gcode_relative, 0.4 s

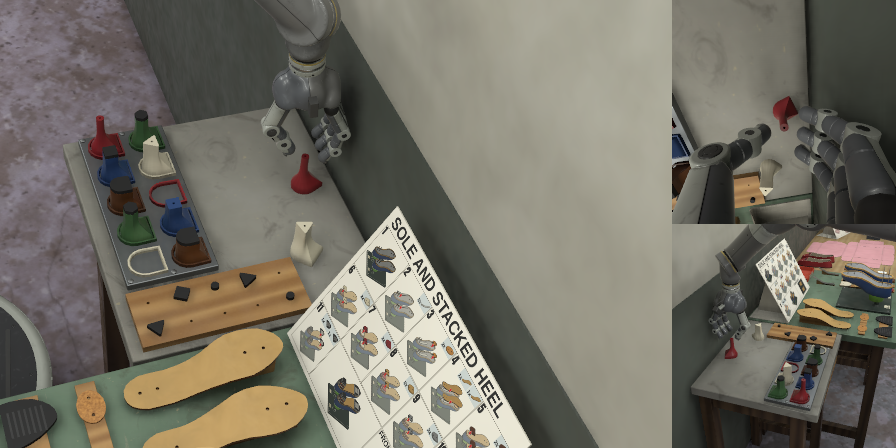R 775 -11 110, 8 0 -100, 100 1 8, 34, tips 0 -30 176, 30 28 178, 0 28 178, -30 27 178. Base. Camera 401 -1342 1437, 22 64 -74, 97 -20 12

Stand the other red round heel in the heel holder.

G91 G1 X1.8 Y-1.7 Z-23.4 A0.0 B0.0 C1.1 S23.5
M100 (thumb) 0.0 2.9 0.0
M100 (index) 0.0 -2.5 0.0
M100 (middle) 0.0 -2.3 0.1
M100 (ring) 0.0 -2.5 0.0
